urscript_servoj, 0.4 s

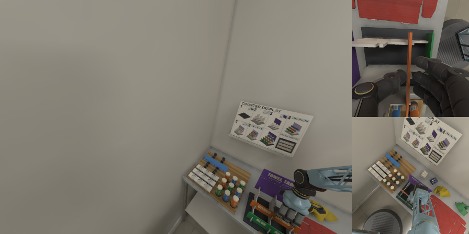R joints 71 36 38 122 -36 39 -157, 457 -338 162, -7 4 -100, -86 50 8, 12, tips 0 -19 176, 30 17 178, 0 17 178, -30 17 178. Torso joints 593. Base. Camera 30 217 954, 88 14 -46, 16 -99 0
servoj([1.2398, 0.6272, 0.6612, 2.1249, -0.6295, 0.6834, -2.7481])
rq_move(234)
set_thumb([0.000, -0.019, 0.176])
set_index([0.030, 0.017, 0.178])
set_middle([0.000, 0.017, 0.178])
set_ring([-0.030, 0.017, 0.178])
set_torso([0.593])
set_base([0.000, 0.000, 0.0000])

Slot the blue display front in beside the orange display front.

servoj([1.0869, 0.5814, 0.7059, 2.1299, -0.5636, 0.7142, -2.5827])
rq_move(214)
set_thumb([0.000, -0.025, 0.176])
set_index([0.030, 0.023, 0.178])
set_middle([0.000, 0.023, 0.178])
set_ring([-0.030, 0.023, 0.178])
